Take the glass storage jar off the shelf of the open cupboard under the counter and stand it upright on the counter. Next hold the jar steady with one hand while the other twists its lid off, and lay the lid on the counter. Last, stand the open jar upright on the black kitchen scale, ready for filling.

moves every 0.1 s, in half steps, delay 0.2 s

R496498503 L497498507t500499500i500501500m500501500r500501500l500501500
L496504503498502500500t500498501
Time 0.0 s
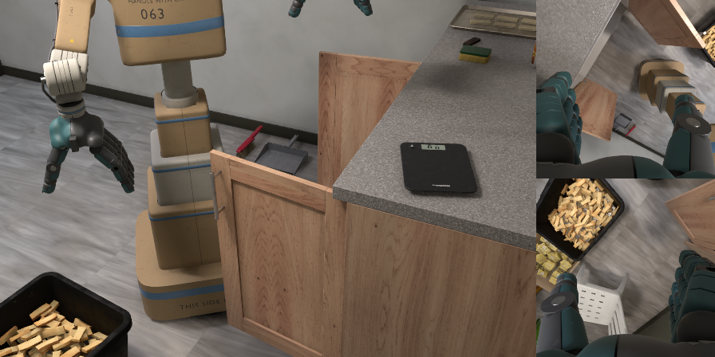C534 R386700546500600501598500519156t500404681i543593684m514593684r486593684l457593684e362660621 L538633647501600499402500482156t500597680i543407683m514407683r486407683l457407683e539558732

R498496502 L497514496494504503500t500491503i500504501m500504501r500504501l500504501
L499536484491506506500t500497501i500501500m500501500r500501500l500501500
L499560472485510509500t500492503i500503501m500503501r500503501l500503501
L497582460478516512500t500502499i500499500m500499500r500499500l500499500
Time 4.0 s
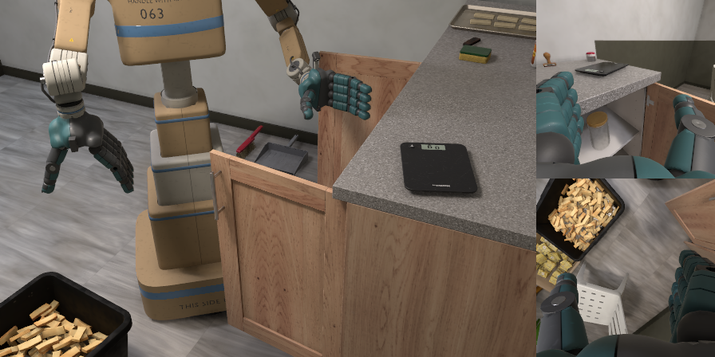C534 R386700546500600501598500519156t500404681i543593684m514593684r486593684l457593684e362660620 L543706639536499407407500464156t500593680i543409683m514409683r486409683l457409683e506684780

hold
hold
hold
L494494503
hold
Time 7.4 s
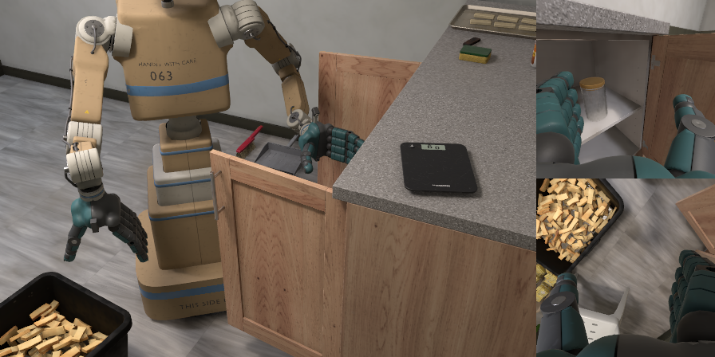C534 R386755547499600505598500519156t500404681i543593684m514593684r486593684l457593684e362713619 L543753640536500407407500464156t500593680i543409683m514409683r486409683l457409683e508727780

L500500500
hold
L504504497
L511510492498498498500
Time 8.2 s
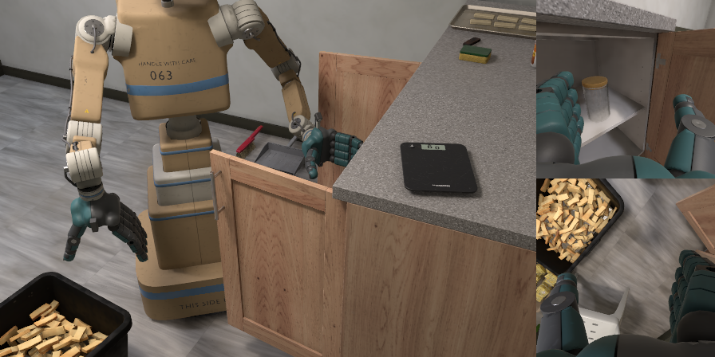C534 R386755547499600505598500519156t500404681i543593684m514593684r486593684l457593684e362713618 L547757636540499408408500460156t500593680i543409683m514409683r486409683l457409683e507730776

L573574439502478502500
L574576437502476502500
L576574436504474501500
L578572436507474503500
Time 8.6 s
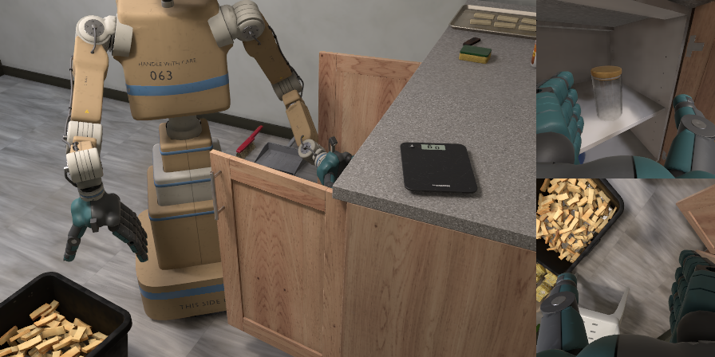C534 R386755547499600505598500519156t500404681i543593684m514593684r486593684l457593684e362713619 L563773623552499414414499448156t500593680i543409683m514409683r486409683l457409683e508742758

L574558437507476503500
L565540442505478503500
L549520455502482502500
L531506470502488502500
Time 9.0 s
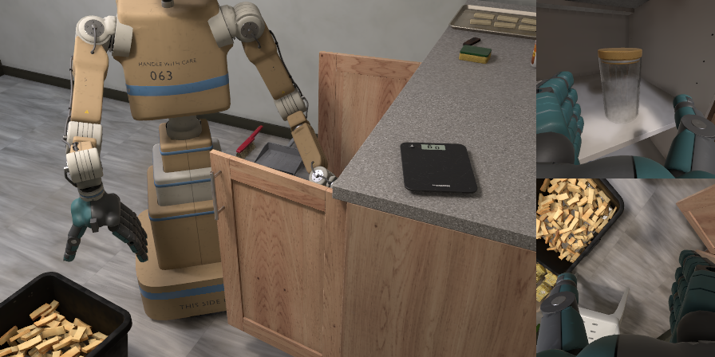C534 R386755547499600505598500519156t500404681i543593684m514593684r486593684l457593684e361713619 L579787609565501424424500435156t500593680i543409683m514409683r486409683l457409683e511749733

L516498485
hold
L500496502
hold
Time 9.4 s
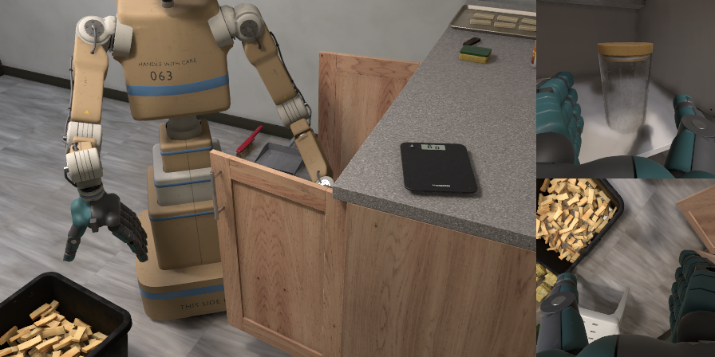C534 R386755547499600505598500519156t500404681i543593684m514593684r486593684l457593684e361713619 L585789603570502428428500430156t500593680i543409683m514409683r486409683l457409683e513749720

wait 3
L500494500
hold
hold
Lt500499500i500501500m500501500r500501500l500501500
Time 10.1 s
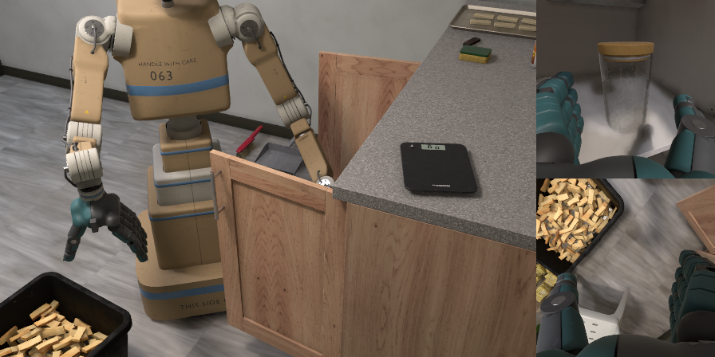C534 R386755547499600505598500519156t500404681i543593684m514593684r486593684l457593684e361713619 L585789603570503429429500430156t500593680i543409683m514409683r486409683l457409683e513749719

L505496495t500493500i500507500m500507500r500507500l500507500
L515496483500500498500t500488500i500512500m500512500r500512500l500512500
L531498466t500488500i500512500m500512500r500512500l500512500
L541500454500498500500t500489500i500512500m500512500r500512500l500512500
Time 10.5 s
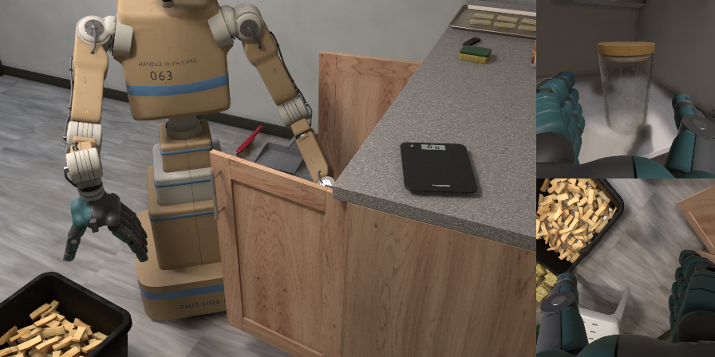C534 R386755547499600505598500519156t500404681i543593684m514593684r486593684l457593684e361713619 L587789601570503429429500430150t500590681i543414684m514414684r486414684l457414684e513749719

L546500449t500489500i500512500m500512500r500512500l500512500
L543500452t500489500i500512500m500512500r500512500l500512500
L530498464t500489500i500512500m500512500r500512500l500512500
L519496479t500490500i500512500m500512500r500512500l500512500
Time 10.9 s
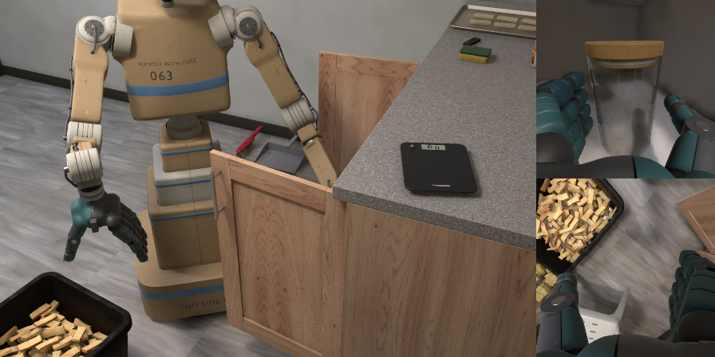C534 R386755547499600505598500519156t500404681i543593684m514593684r486593684l457593684e361713619 L596791591570502429429500430122t500577681i543429684m514429684r486429684l457429684e517746704

L509496492t500489500i500512500m500512500r500512500l500512500
Lt500489500i500512500m500512500r500512500l500512500
Lt500489500i500512500m500512500r500512500l500512500
Lt500489500i500512500m500512500r500512500l500512500
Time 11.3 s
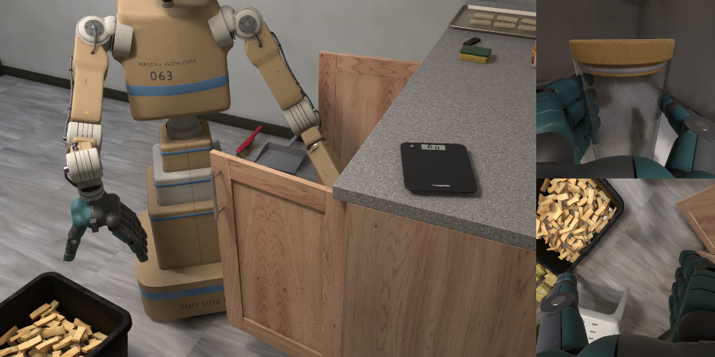C534 R386755547499600505598500519156t500404681i543593684m514593684r486593684l457593684e361714619 L600791587570503429429500430097t500566681i543443684m514443684r486443684l457443684e519742694

Lt500501500i500500499m500499500r500499500l500499500
Lt500491500i500501500m500501500r500501500l500501500
Lt500480498i500505499m500505499r500505499l500505499
Lt500472497i500511499m500510499r500510499l500510499
Lm500511499r500511499l500511499
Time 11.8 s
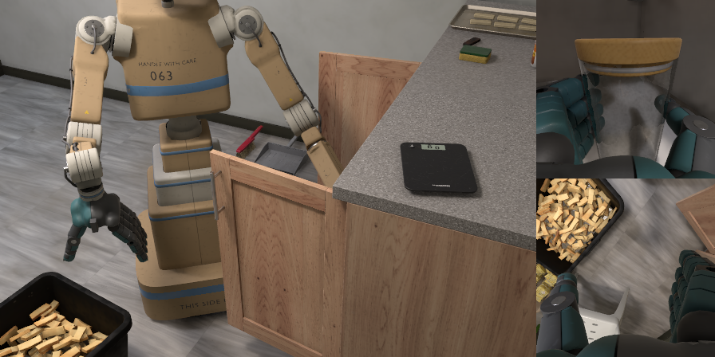C534 R386755547499600505598500519156t500404681i543593684m514593684r486593684l457593684e361713619 L599791586570503429429500430086t500562681i543449684m514449684r486449684l457449684e519742694

Lt500474497i500514498m500514498r500514498l500514498
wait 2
L495484505
L491474508498500500500
L483462517498504498500
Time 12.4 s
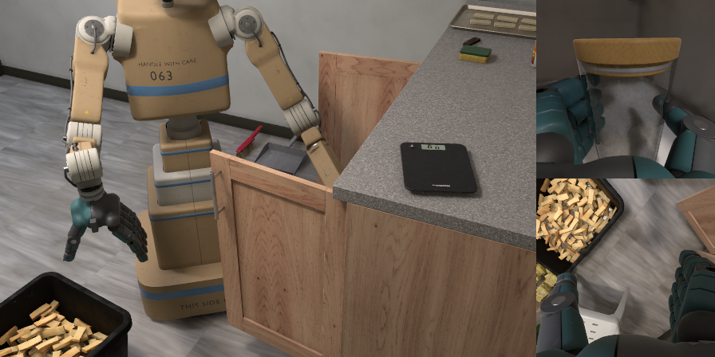C534 R386755547499600505598500519156t500404681i543593684m514593684r486593684l457593684e361713619 L599791586570503429429500430082t500558680i543451683m514451683r486451683l457451683e519742694

L469458530498510498500
L447466556500514500500
L430474575500514500500
L420486591500510498500
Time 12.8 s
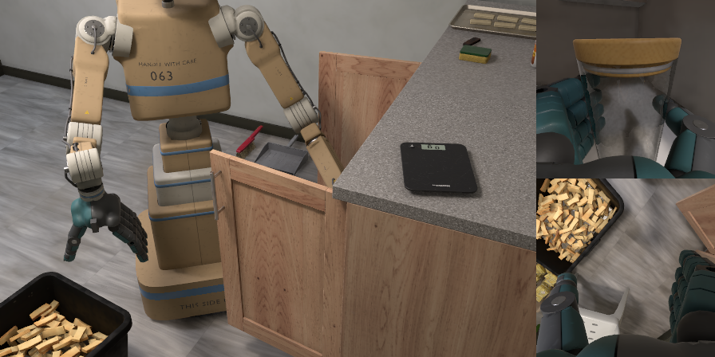C534 R386755547499600506598500519156t500404681i543593684m514593684r486593684l457593684e361713619 L596787590568502427427500432082t500558680i543451683m514451683r486451683l457451683e519745705

L417494595
L420506599500498498500
L426514598498490500500
L430526599498484500500
